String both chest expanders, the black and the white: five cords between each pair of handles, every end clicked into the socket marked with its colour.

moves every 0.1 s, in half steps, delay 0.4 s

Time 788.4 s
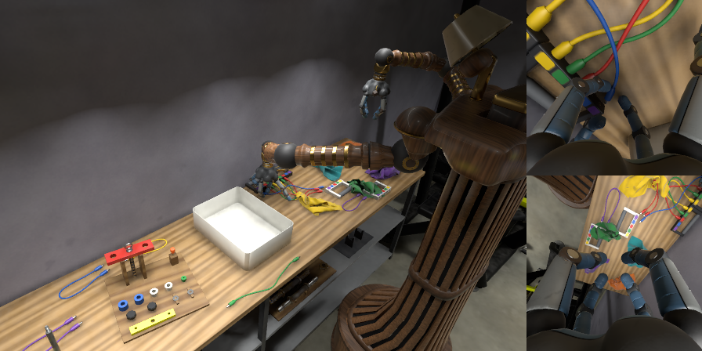C532 R644664673500600500459500591044t500468678i531500679m500531678r468500679e742610705 L517782656499600500588501453163t500648655i521501679m500466632r476500679e533667562

L502498500500474500500
L503498504500482500500
hold
L504498499500498502500
Li500501500
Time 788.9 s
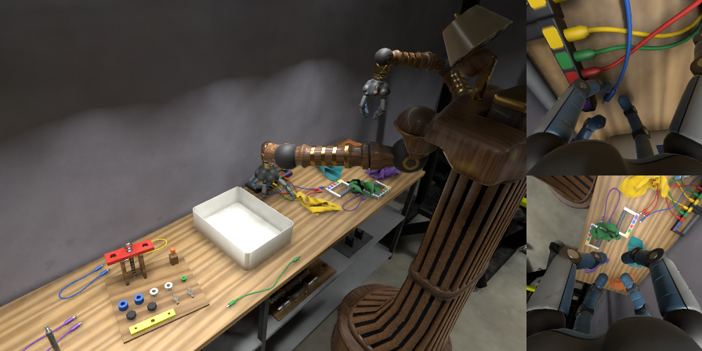C532 R644664673500600500459500591044t500468678i531500679m500531678r468500679e742610705 L517782655500600500598500483163t500648655i519499679m500466632r476500679e533667561

Lr499500500
hold
Li501500500
hold
hold
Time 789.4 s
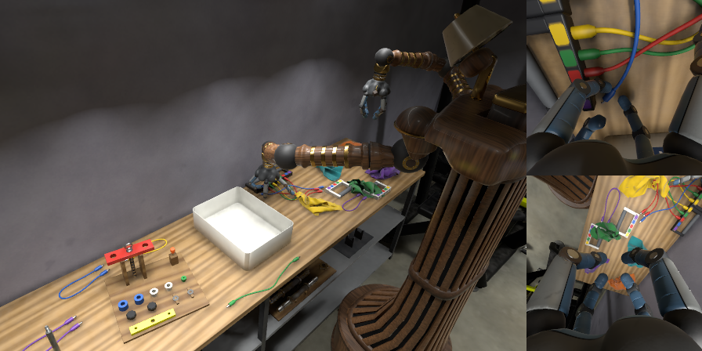C532 R644664673500600500459500591044t500468678i531500679m500531678r468500679e742610705 L518782656499600500599501489163t500648655i519500679m500466632r476500679e533668561

Lr505500500
hold
Lr506500500
Lr505500499
Lr502500499
Lr500500499
Lr498500500
hold
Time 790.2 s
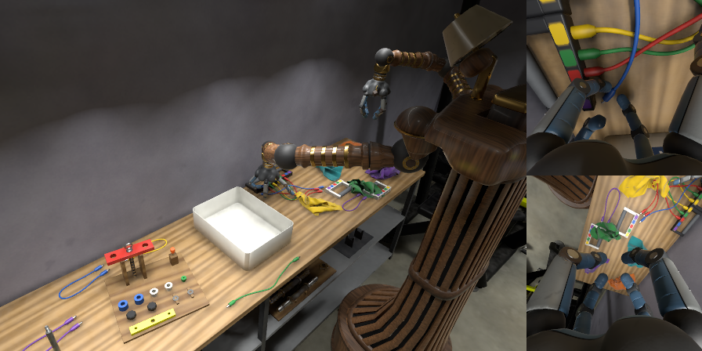C532 R644664673500600500459500591044t500468678i531500679m500531678r468500679e742610705 L518782656499600500599501489163t500648655i520500679m500466632r480500679e533668561

hold
L498498500502492500500
L494498501502486500500e503502510
L494500499500488500500
L498502498500492500500
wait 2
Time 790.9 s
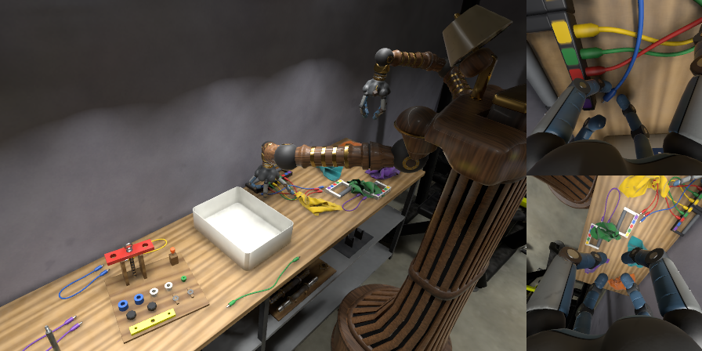C532 R644664673500600500459500591044t500468678i531500679m500531678r468500679e742610705 L517782656500600500600500493163t500648655i520500679m500466632r480500679e533668561

Li501500501r499500501
Lr498500502
Li501500502
hold
Li502500502r497499502
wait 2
Li485500492r515500493
Li484500492
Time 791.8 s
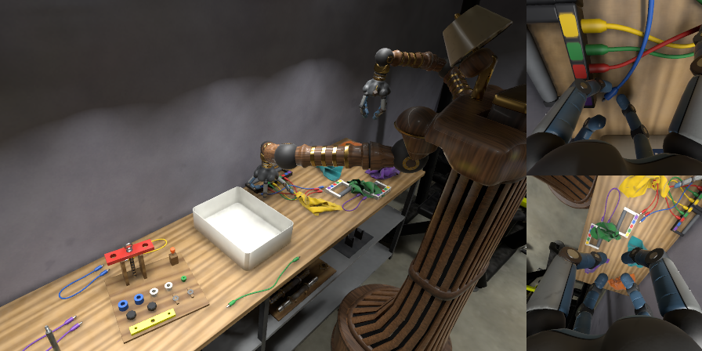C532 R644664673500600500459500591044t500468678i531500679m500531678r468500679e742610705 L516782656500600500600500498163t500648655i519500680m500466632r481500679e533668562

hold
Li489500494r509500495
Li490500494
hold
hold
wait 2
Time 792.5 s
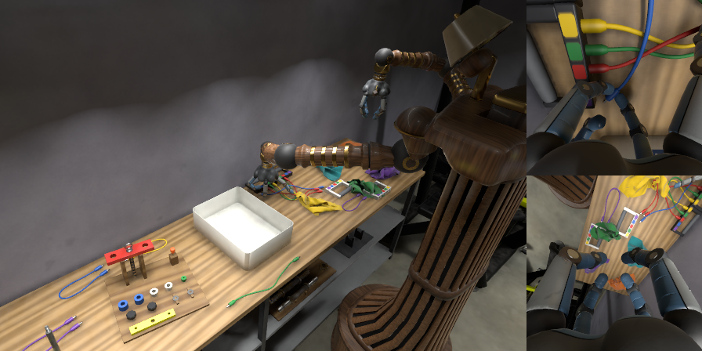C532 R644664673500600500459500591044t500468678i531500679m500531678r468500679e742610705 L516782656500600500600500498163t500648655i514500677m500466632r485500678e533668562

L502492500
L502484500502502500500
L504482497504512499500
L506488497506522499500
L508492499508528499500
L508496499510532497500e498506488
L508498499510532497500
